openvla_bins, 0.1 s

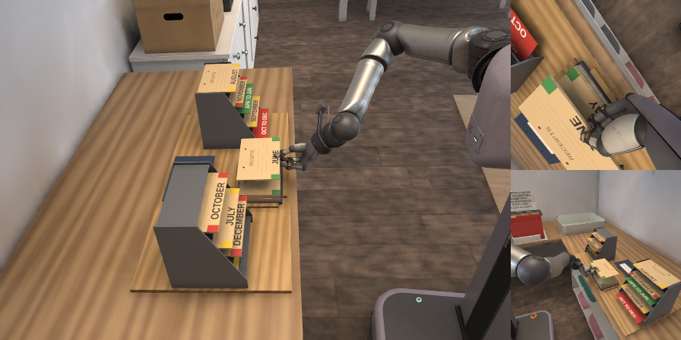R 62 -33 1143, -99 8 12, 14 70 70, 0, tips 14 33 104, 19 45 105, 5 44 104, -9 32 49. Base. Camera 1561, -6 -77 -64

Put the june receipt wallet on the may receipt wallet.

128 129 129 128 128 128 2 128 128 128 128 128 128 128 128 128 128 128 128 128 128 128
